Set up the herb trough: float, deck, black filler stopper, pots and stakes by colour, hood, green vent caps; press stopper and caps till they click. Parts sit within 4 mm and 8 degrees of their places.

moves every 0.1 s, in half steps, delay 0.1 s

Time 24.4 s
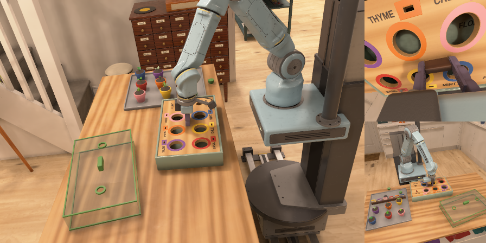C534 R482673496493600500502500600044e529560526

hold
hold
R499502502499500502510
hold
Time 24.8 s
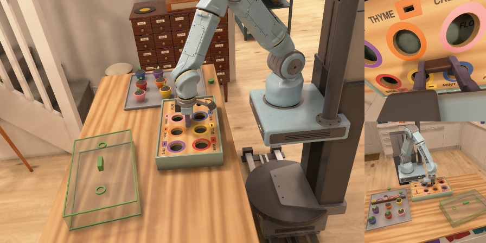C534 R482673496493600501502499600044e529561525

hold
hold
R500500500
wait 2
R501496498
R501486498
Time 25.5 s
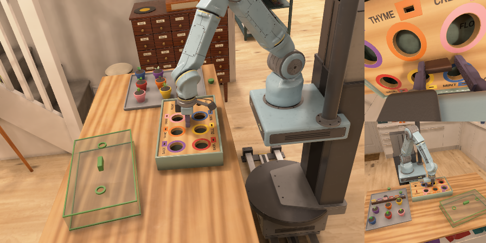C534 R482673496493600500502500600054e529560525

R501466498
R500452508500500500492
R499462544501500498500
R500482582
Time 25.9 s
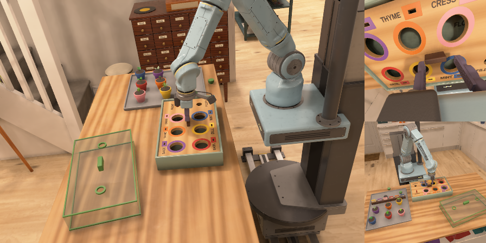C534 R482665499493600501502499600046e534556530

R501500599499500498500
R503508601499498498500
R502512603
R503514606
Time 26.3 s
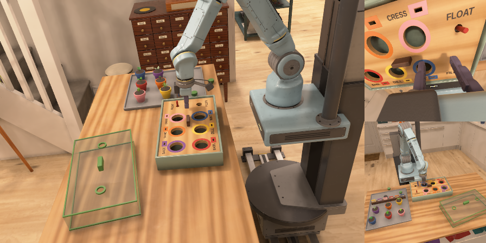C534 R483666519495600500501500600046e535554538

R503514606501500498500
R502512603
R502512603501498498500
R502512603501498498500
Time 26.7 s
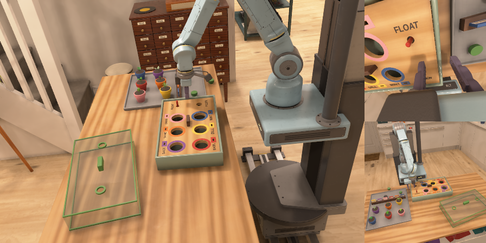C534 R483669542496600500501500600046e535554549

R502512603
R502512603501500498500
R501512601
R502514605501498498500
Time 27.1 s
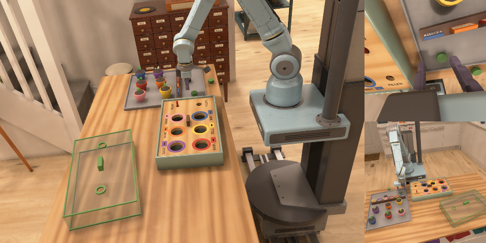C534 R484671564497600500500500600046e535556561

R503514606501498498500
R502512603501500498500
R503512601501500498500
R502512597501500498500
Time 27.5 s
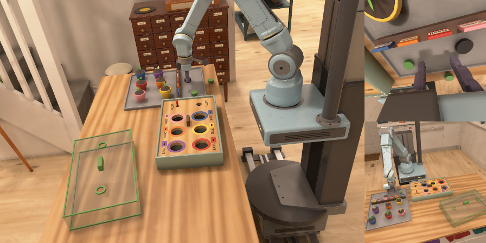C534 R484674587499600500499500600046e534559574

R501514573
R502516549
R500510521
hold
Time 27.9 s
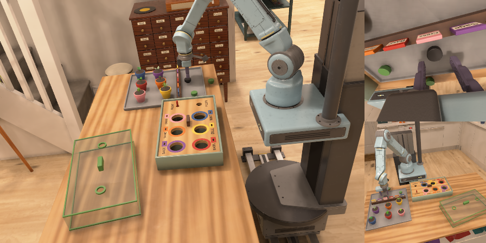C534 R485677602500600500499500600046e533564584

R500500500
hold
hold
hold
R497514497501498498500
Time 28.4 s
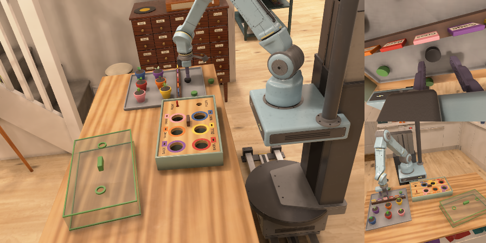C534 R485677602500600500499500600046e533564584

R495528496
R494530500
R499522504
hold
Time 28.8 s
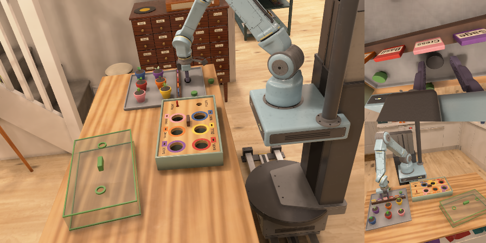C534 R484683602500600500498500600046e529567585

R500504500
R500500500500500500476
hold
hold
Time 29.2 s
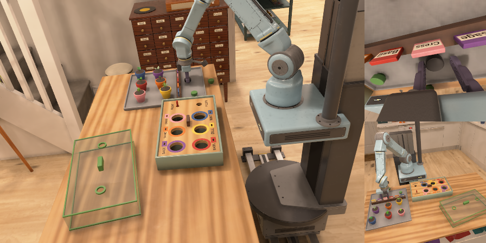C534 R484683602501600500498500600044e529567585

hold
hold
hold
hold
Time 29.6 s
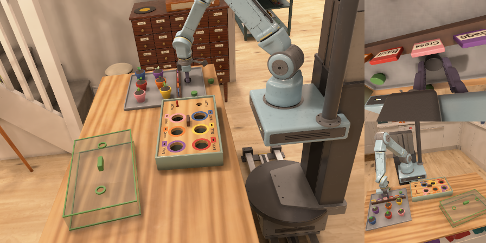C534 R484683602500600500498500600031e529567585

hold
R501474496
R503450484
R507452448
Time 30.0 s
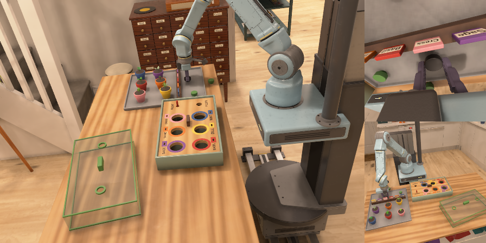C534 R484678601500600500498500600031e532564583

R512470414500500500500e521466452
R516478400
R516480398
R515482394
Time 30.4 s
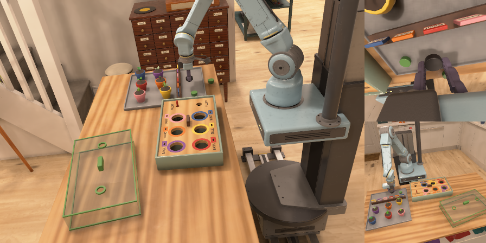C534 R487673583500600501498499600031e535559574

R517484396
R517482395
R515482396
R515482396
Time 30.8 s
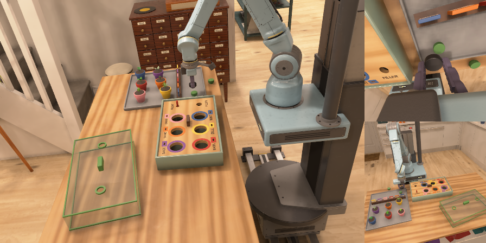C534 R491668557500600501498499600031e540552558

R517482396
R517482396
R515488402
R510508434
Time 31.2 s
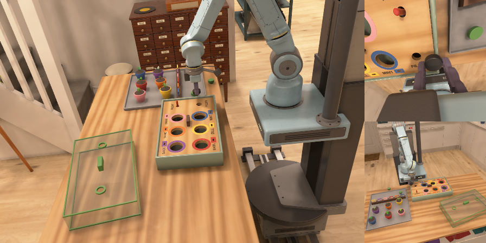C534 R494665534500600501498499600031e543550547

R504526468
R502522488
R501510496500502500500
R500504500
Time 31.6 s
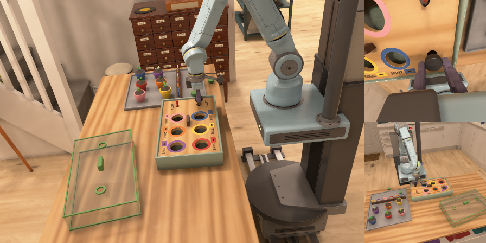C534 R495669530500600500498500600031e540552545

hold
hold
hold
hold
R500510500
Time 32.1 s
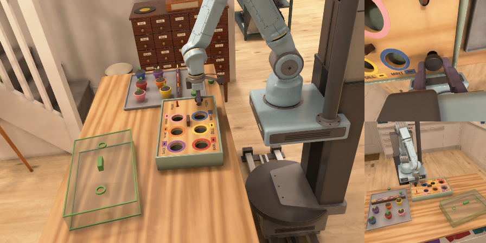C534 R495669530500600501499499600031e539552545

R500518500
R500520500
R500516500
R500516500
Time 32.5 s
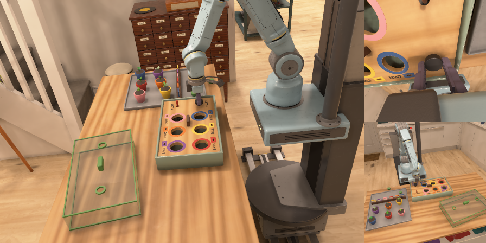C534 R495673530500600501499499600031e536554544

R500516500
R500518500
R500522500
hold
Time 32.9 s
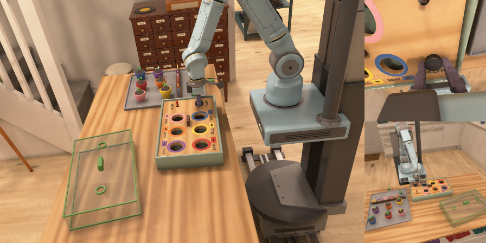C534 R495674530500600501499499600031e535554544

hold
R500512500
R500502500
R500500500
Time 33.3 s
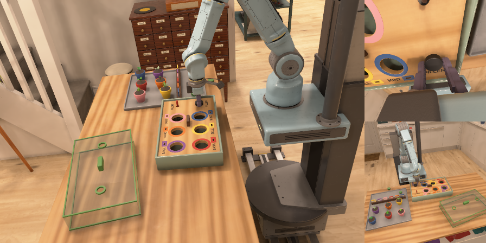C534 R495674530500600501499499600032e536554544

hold
hold
R500498500498498499510
hold
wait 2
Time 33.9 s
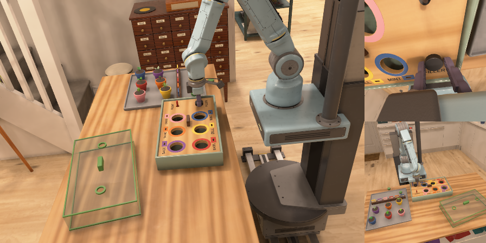C534 R495674530500600500498500600042e536554544

hold
hold
R501496498
R499488498500500500526
R493468504
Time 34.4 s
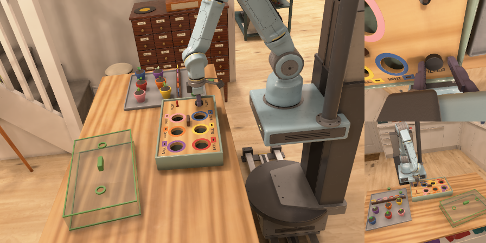C534 R495673530500600500498500600042e536554545

R483456516
R457468539500502500500
R431490561
R417502573
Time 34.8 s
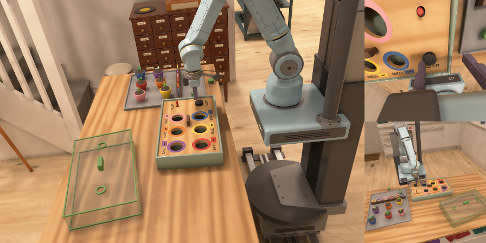C534 R488666535500600500499500600068e537553549

R419500574
R417500573500502500500e457532545
R417502575
R419502574
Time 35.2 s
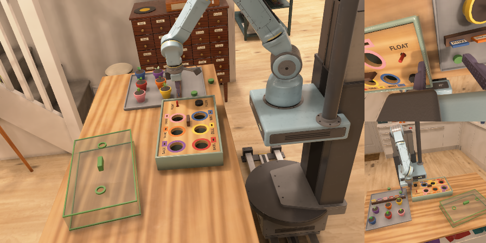C534 R470666552501600500500500600068e527560559

R420500572
R419500574
R419502574501502502500
R420502572
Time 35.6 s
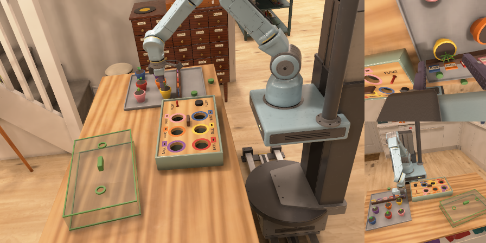C534 R454666566501600500500500600068e519567565

R420500570500502500500
R420500570
R425502569
R442508553
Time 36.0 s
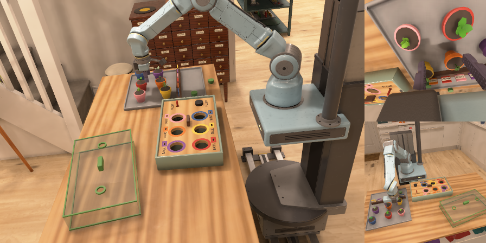C534 R436666582501600500501500600068e509581572

R460510536
R478506516
hold
R500500500
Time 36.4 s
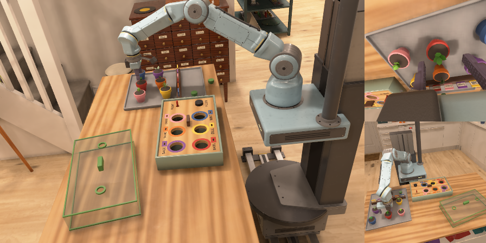C534 R427667590501600500501500600068e502591575

hold
R500500500500502500500
hold
hold
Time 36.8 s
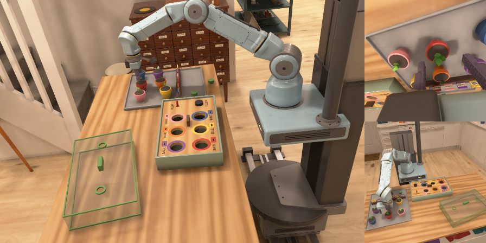C534 R427667590501600500502500600068e502591575

hold
R502520499
R503538497
R502540499
R502534501499500502500
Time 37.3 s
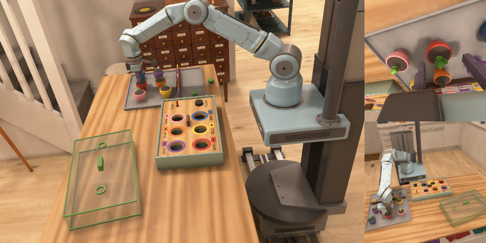C534 R427673590501600500502500600068e501593576

R501526502
R501520504
R501510502
hold
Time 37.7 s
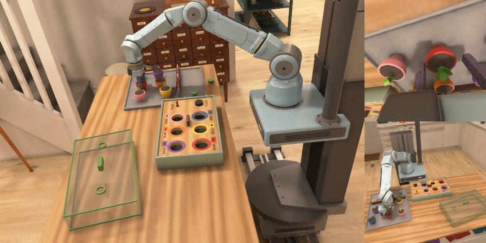C534 R427678591500600500502500600068e501595577

R500500500
R500500500500500500483
R500500500
hold
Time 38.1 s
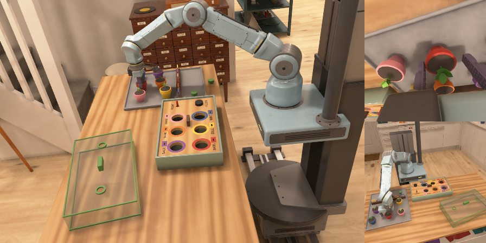C534 R427678591500600500502500600063e501595577

hold
R500500500500500500496
hold
hold
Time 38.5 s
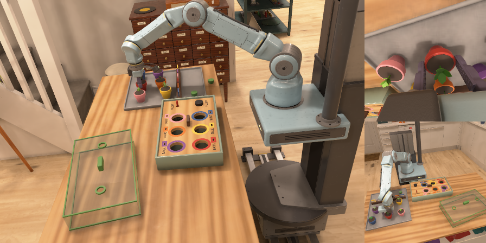C534 R427678591500600500502500600053e501595577

R500472500
R501442498
R505418489
R513412472
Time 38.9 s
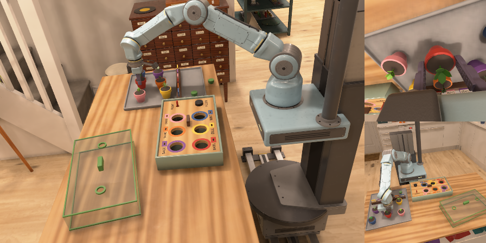C534 R428670590500600500502500600053e503589575

R528434444
R541464420
R547486408e536442463
R547494406
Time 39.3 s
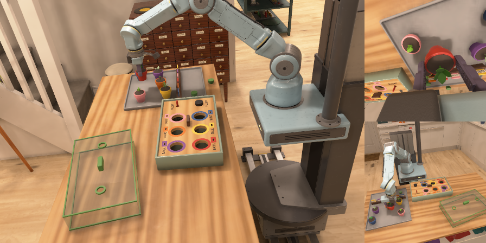C534 R434657577499600500502500600053e511576567

R551498402
R549498402
R547496406
R547496408
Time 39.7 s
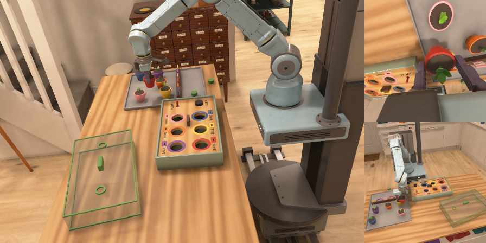C534 R445657555499600500502500600053e518567557

R547498406
R547498406
R550496404
R549496406
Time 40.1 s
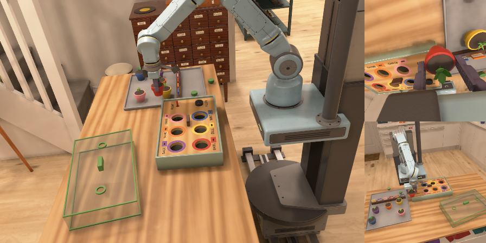C534 R455657537499600500502500600053e523562550

R547498406
R549498402
R547498406
R547496406
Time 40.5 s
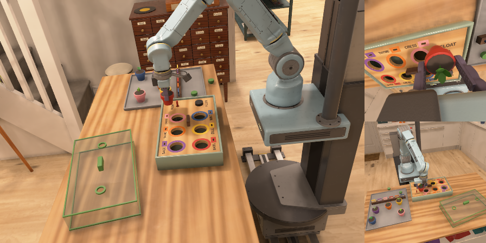C534 R466656516499600500502500600053e528559540

R550496404
R550498404e514498462
R547498406e509502463
R550498404
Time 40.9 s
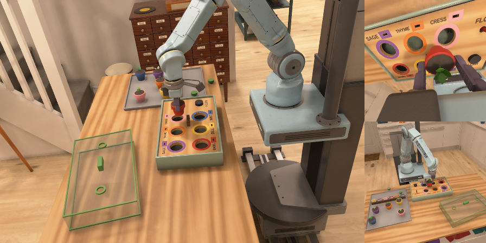C534 R478655492499600500502500600053e533557529

R549498406
R547500408
R544510409501500498500
R541522419
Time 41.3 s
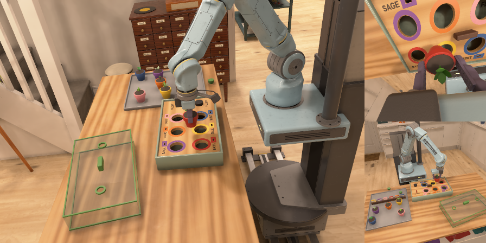C534 R487655474499600500502500600053e535558521

R526536449
R511542478
R504528495
hold
